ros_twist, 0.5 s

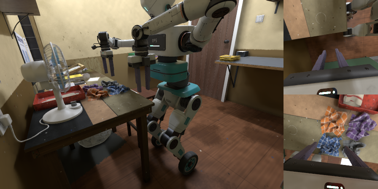R 394 -255 909, 0 0 -100, 4 -100 0, 120. L 372 194 901, 0 0 -100, -100 0 0, 40. Base. Camera 714 744 1134, -47 -79 -38, -84 53 -6

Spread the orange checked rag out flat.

right_twist: {linear: {x: 0.005, y: 0.027, z: -0.037}, angular: {x: 0.01, y: 0.00, z: 0.57}}
right_gripper: {position: 0.044}
left_twist: {linear: {x: 0.000, y: 0.000, z: 0.000}, angular: {x: 0.00, y: 0.00, z: 0.00}}
left_gripper: {position: 0.040}
cmd_vel: {linear: {x: 0.000, y: 0.000}, angular: {z: 0.000}}
